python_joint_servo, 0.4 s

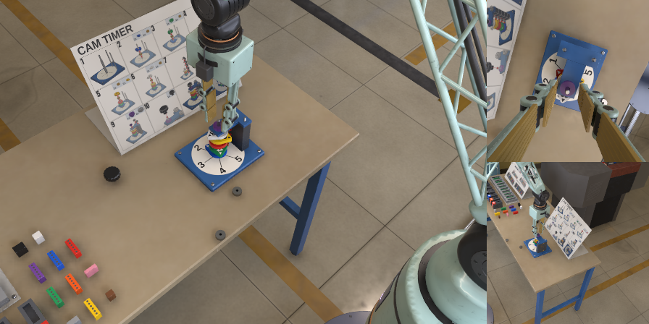R joints -4 34 119 0 27 -96, 679 50 961, 0 0 -100, -98 -18 0, 38. Torso joints 155. Camera 85 585 1860, 41 -43 -80, -68 -73 5
arm.servo_j([-0.078, 0.589, 2.084, -0.003, 0.467, -1.672])
arm.gripper.move(0.038)
torso.move(0.155)

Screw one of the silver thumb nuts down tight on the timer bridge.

arm.servo_j([-0.098, 0.521, 2.124, -0.011, 0.497, -1.865])
